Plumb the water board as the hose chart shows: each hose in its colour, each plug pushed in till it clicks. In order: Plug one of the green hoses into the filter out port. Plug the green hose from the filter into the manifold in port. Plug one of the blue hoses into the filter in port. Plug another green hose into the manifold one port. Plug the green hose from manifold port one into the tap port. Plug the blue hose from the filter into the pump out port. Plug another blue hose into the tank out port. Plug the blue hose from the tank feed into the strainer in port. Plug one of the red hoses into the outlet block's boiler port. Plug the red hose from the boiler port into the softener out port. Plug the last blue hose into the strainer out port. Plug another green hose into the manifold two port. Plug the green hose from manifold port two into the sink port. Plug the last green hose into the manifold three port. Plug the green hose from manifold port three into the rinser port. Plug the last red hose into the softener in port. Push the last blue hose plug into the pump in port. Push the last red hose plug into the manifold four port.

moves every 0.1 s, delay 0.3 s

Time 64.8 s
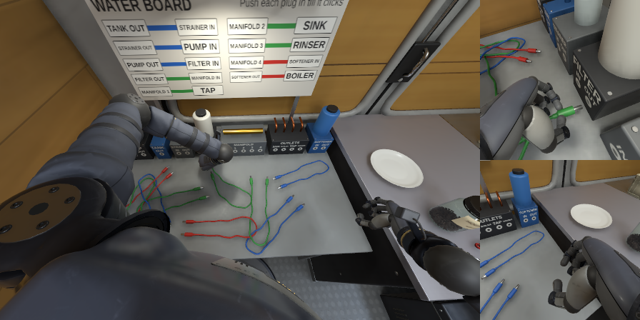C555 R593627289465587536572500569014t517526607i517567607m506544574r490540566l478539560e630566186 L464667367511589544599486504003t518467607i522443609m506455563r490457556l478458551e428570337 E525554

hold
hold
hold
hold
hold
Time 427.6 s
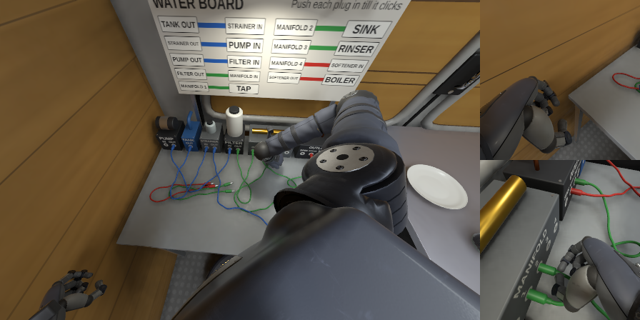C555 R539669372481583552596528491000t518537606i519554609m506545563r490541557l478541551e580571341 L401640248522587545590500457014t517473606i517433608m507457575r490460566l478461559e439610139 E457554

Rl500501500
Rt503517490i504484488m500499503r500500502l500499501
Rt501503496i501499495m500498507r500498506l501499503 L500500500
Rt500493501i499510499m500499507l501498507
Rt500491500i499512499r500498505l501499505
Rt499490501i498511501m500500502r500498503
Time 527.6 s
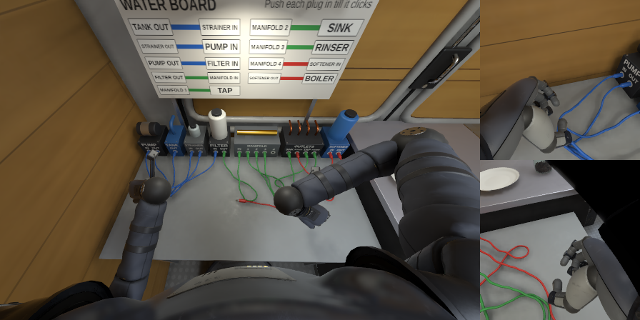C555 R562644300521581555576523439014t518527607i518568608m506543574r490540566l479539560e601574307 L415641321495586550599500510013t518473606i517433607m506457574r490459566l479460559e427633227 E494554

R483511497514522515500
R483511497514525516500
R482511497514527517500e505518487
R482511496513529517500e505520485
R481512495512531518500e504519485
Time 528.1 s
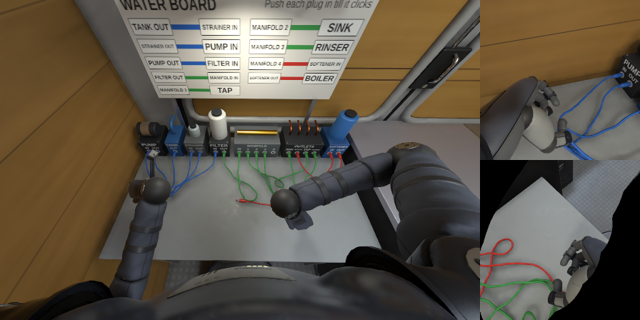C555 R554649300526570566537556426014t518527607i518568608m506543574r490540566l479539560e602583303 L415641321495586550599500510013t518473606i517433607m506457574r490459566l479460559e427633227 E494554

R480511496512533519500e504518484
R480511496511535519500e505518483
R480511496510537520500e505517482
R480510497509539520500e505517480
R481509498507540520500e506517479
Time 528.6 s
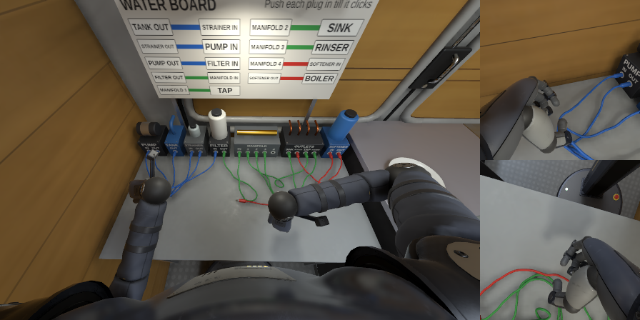C555 R545655298542566562477574437014t518527607i518568608m506543574r490540566l479539560e603592296 L415641321495586550599500510013t518473606i517433607m506457574r490459566l479460559e427633227 E494554

R481509499506540520500
R482508501505540521500
R483507503504540521500
R484506504504540520500
R486505506503539520500
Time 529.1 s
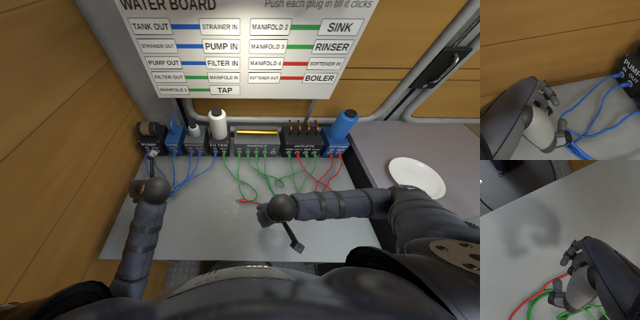C555 R534660296553577535420560489014t518527607i518568608m506543574r490540566l479539560e605601286 L415641321495586550599500510013t518473606i517433607m506457574r490459566l479460559e427633227 E494554

R488503507502538521500
R490502509501536521500
R493501510501535520500
R496501511500534519500
R497500511500531519500
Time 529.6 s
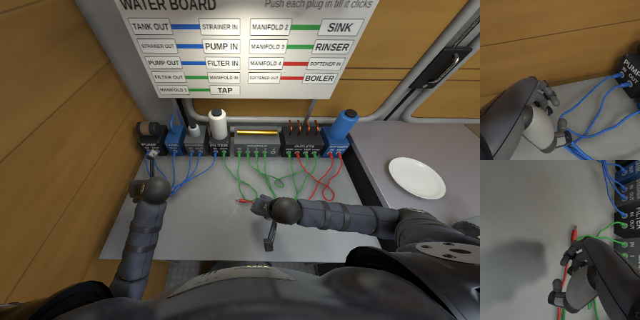C555 R526664298533594504421526556014t518527607i518568608m506543574r490540566l479539560e608607273 L415641321495586550599500510013t518473606i517433607m506457574r490459566l479460559e427633227 E494554

R499499511501529519500e505501479
R502498511501528518500e505500481
R504498511500525517500e504501481
R505498510500523516500e503501481
R506497510500521514500e503500483
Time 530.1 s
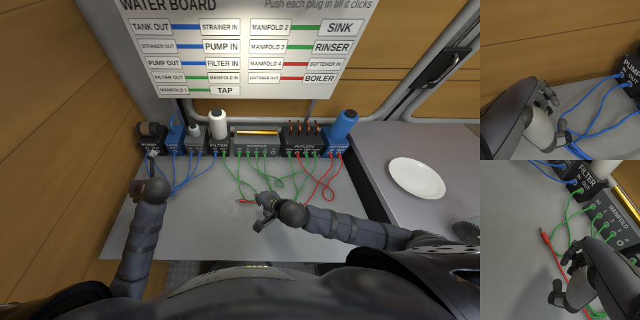C555 R523664304496600495463503593014t518527607i518568608m506543574r490540566l479539560e611610260 L415641321495586550599500510013t518473606i517433607m506457574r490459566l479460559e427633227 E494554

R506497509500519513500e503500485
R506498507501517512500e503499486
R507498506501514511500
R507498506500512510500
R506498505500510508500
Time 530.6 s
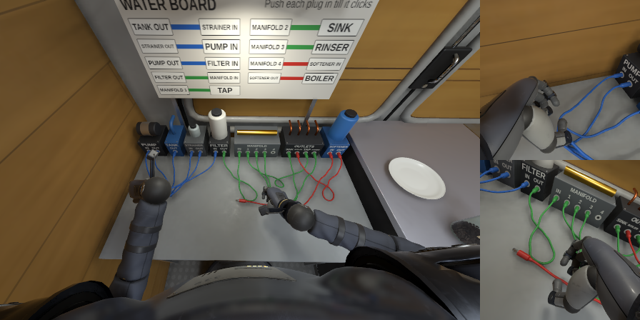C555 R525662310465594504506498600014t518527607i518568608m506543574r490540566l479539560e614610249 L415641321495586550599500510013t518473606i517433607m506457574r490459566l479460559e427633227 E494554

R504498503501508506500
R503499502501507505500e501499495
R503499502500505504500
hold
R501500500500501501500
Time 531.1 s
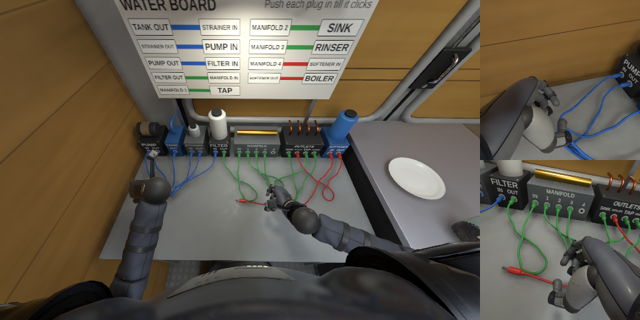C555 R527661312454588512523499597014t518527607i518568608m506543574r490540566l479539560e614610244 L415641321495586550599500510013t518473606i517433607m506457574r490459566l479460559e427633227 E494554

R500500500
hold
hold
R493509502500498499500t500503500i500497500
R486518504500496499500t500502499i500498499
R483524504500495500500t500507497i501493497m500500498r500500498l500500498
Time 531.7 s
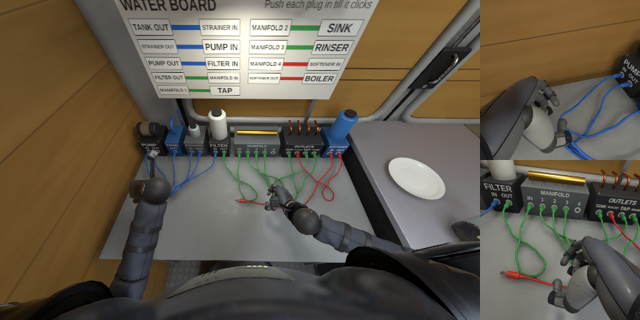C555 R528661313451586513527500596014t518527607i518568608m506543574r490540566l479539560e615610243 L415642321495586550599500510013t518473606i517433607m506457574r490459566l479460559e427633227 E494554

R485526503500496500500t500500499i500498499m500500499r499500500l501500500
R490523502500497500500t501505498i501494498m500500498r500500499l500500499
R496519501t500499502i500500502m500500501r500500501l500500501
R499517500t500502500i500497500m500500501
R500515500t500507497i501493497m500500498r500501498l500500498
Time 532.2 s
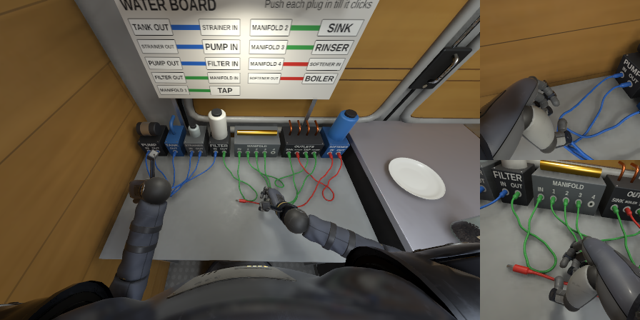C555 R521672314451587510520500598008t518531605i518563606m506543573r490540565l479539559e607616244 L415642321495586550599500510013t518473606i517433607m506457574r490459566l479460559e427633227 E494554

R500508500t500499501i500502501m500500501r500500501l501500500
Ri499504502
Rl500500502
Rt499503501i500496501
Ri500496501
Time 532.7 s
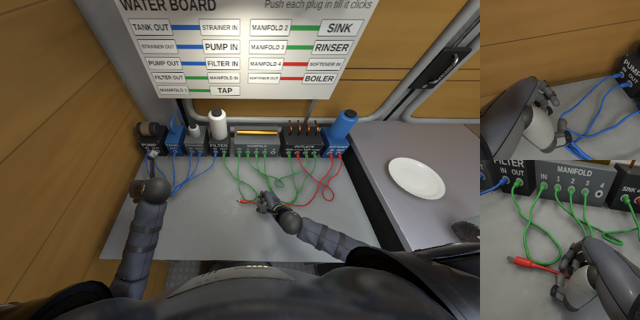C555 R520679315451587509519500598000t518536604i519558605m506543572r490541564l479539558e605618243 L415642321495586550599500510013t518473606i517433607m506457574r490459566l479460559e427633227 E494554

Ri500495500
Rt500503500i501495500
Ri501495500
Ri501495500
Rt499502500i500495499
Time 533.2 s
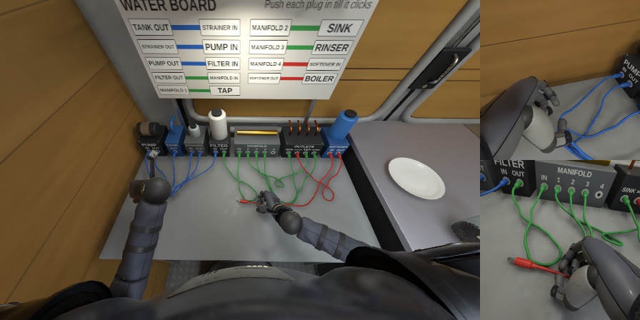C555 R520679315451587510519500598000t518536606i518558608m506543574r490540566l478539560e605618244 L415642321495586550599500510013t518473606i517433607m506457574r490459566l479460559e427633227 E494554

Rt499503500i500495499
Rt499500500i500499500
Rt500506496i501493496m500500499r500500498l501500499
Rt501512493i503488492m500500497r500500497l501500497
R501495499500501500500t502516490i504485489m500500497r500500497e503498502
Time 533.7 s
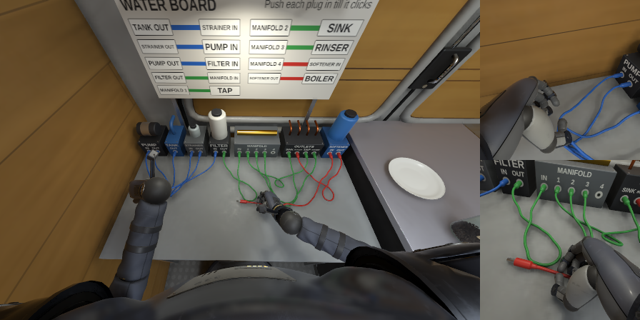C555 R520679315451587510519500598000t518537607i519553609m506543574r490540566l478539560e605618244 L415642321495586550599500510013t518473606i517433607m506457574r490459566l479460559e427633227 E494554

R501481499500503500500m500500497r500500497l501500497e505497502
R505471496500503500500t501514492i503487491m500500497r500500497e510492499
R514471490t501510495i502491495m500500497r500500497l500500498e519484496
R521482486t501508496i502492496m500500497r500500497l500500498e524478492
R526501484500498500500i502492495m500500497r500500497l500500498
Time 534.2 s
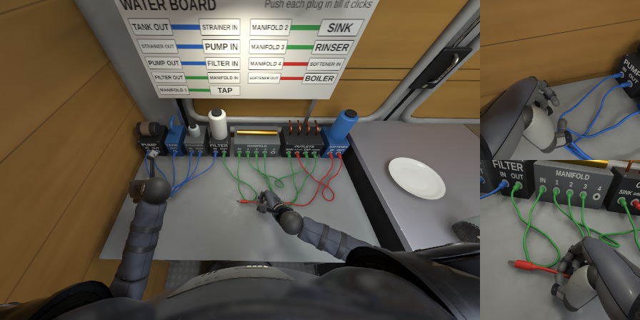C555 R520675315451587511521500598000t518537606i519552608m506543571r490540563l479539557e606617244 L415641321495586550599500510013t518473606i517433607m506457574r490459566l479460559e427633227 E494554

R525514484500497500500t500508496m500500497r500501497l500501498
R521519486500498500500i497493496m500500497l500501498
R516520489500499500500i495494496l500501498
R513519491m500501498r499501499
R510513493t500509495i500492495l500501499
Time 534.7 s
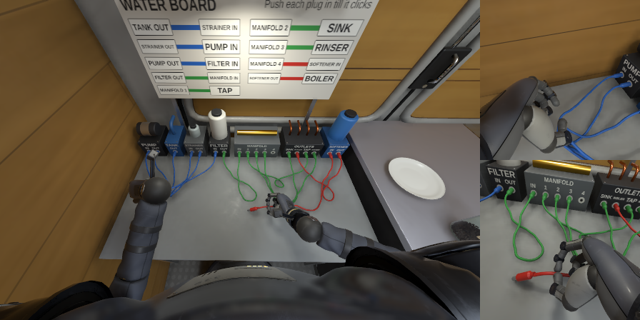C555 R531670307451587510520500598000t520537607i525551608m506543566r491540558l479540553e617607239 L415641321495586550599500510013t518473606i517433607m506457574r490459566l479460559e427633227 E494554

R505506496m500501499r499501499
Rr500502499
hold
hold
hold
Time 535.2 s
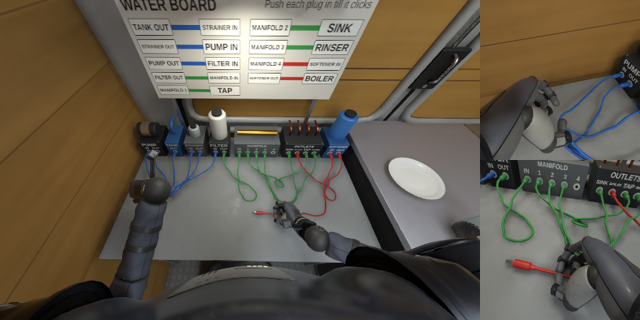C555 R538678303451587510519500598000t520537607i523551609m506544563r490542556l478541551e619604234 L415642321495586550599500510013t518473606i517433607m506457574r490459566l479460559e427633227 E494554

hold
Rt498507496i496495496m500500501r500500501
R500499501t498499499i495505499m500499505r500498503l500499501
R499498501t498489500i495516499m500500506r500499505l501498506
R498496500500499500500t499495501i499506500m500498508r500499505l500498505
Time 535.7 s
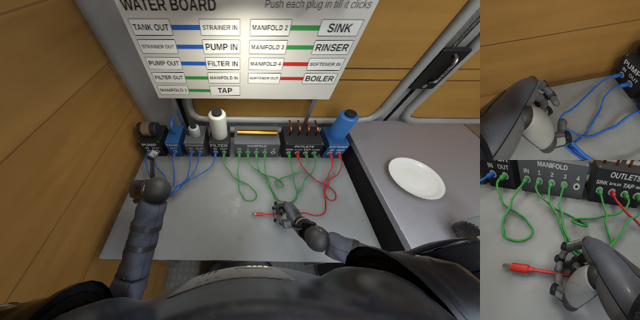C555 R538678303451587510519500598000t520537607i524551608m506545563r490543556l478541551e619604234 L415642321495586550599500510013t518473606i517433607m506457574r490459566l479460559e427633227 E494554

R493492499500496500500t500494500i499509500m500500506l500499503
R487487499500493500500t500497499m500500505r500500502l500500502
R480487500500491500500t500495500i499507500r500500502
R476488500500489500500t500498500i500502500l501500502
R480492499500491500500r500500502e499502518
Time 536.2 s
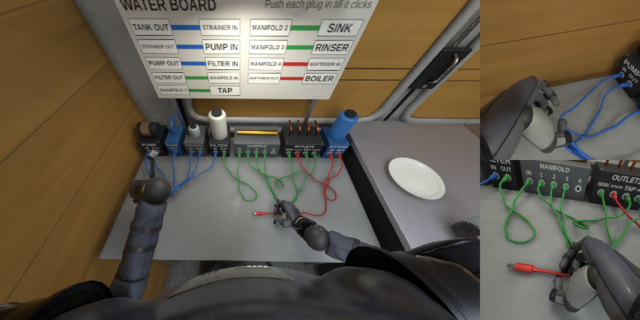C555 R535675303451587508515500599009t517529607i518564608m506543572r490541562l478539556e620604237 L415642321495586550599500510013t518473606i517433607m506457574r490459566l479460559e427633227 E494554

R488495499500494500500i500499500l500500502e500501513
R495498500r500499501
R498499500r500499501l500500501
Rr500499501
R500500500
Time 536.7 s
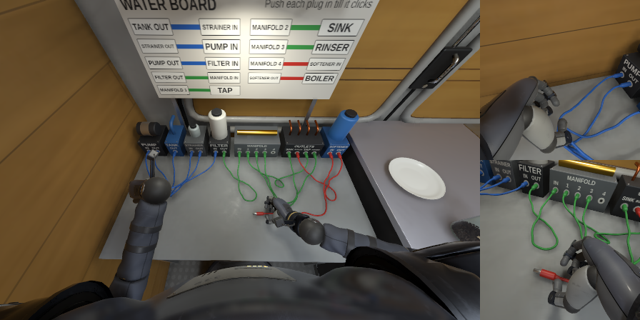C555 R526670302451587501501500600014t517527607i518567608m506543574r490541565l479539559e619605243 L415641321495586550599500510013t518473606i517433607m506457574r490459566l479460559e427633227 E494554

hold
hold
R495505501500499500500
R491510502500498500500
R493513502
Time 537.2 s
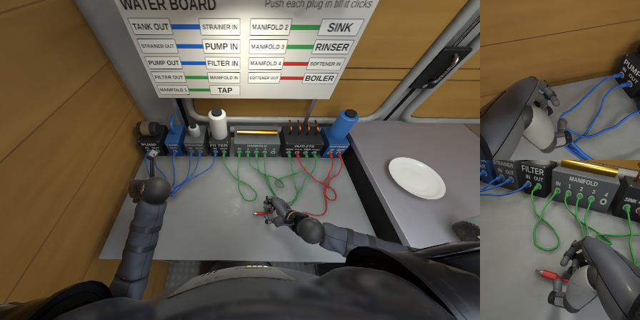C555 R526670302450587500500500600014t518527607i517567608m506543574r490540566l478539560e619605244 L415641321495586550599500510013t518473606i517433607m506457574r490459566l479460559e427633227 E494554

R497514501
R499513500
R500511499
R500507499
hold
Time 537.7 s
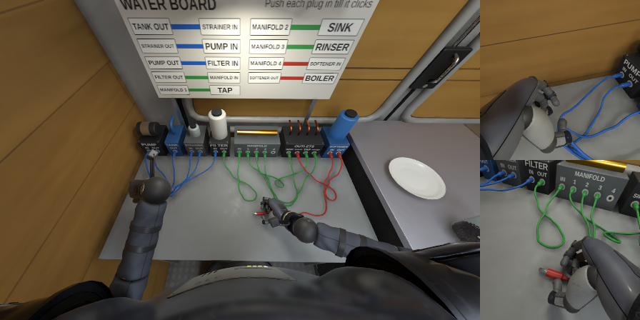C555 R523676303450587499498500600014t518527607i517567608m506543574r490540566l478539560e615609244 L415641321495586550599500510013t518473606i517433607m506457574r490459566l479460559e427633227 E494554

hold
Rt500504500i500496500
Rt500505500i500495500
Ri501495500
Ri501495500
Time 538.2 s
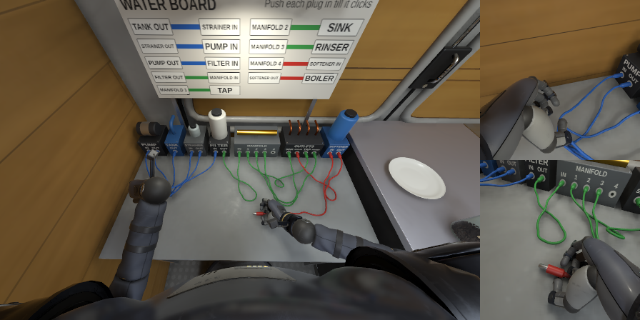C555 R523678303450587499499500600013t518527606i517567608m506543574r490540566l478539560e615610243 L415641321495586550599500510013t518473606i517433607m506457574r490459566l479460559e427633227 E494554

Ri500495500
Rt499502500i500495500
Rt500498500i500499500
Rt500503498i501496498m500500499r500500499l500500499
Rt500507497i501493496m500500497r500500497l501500497
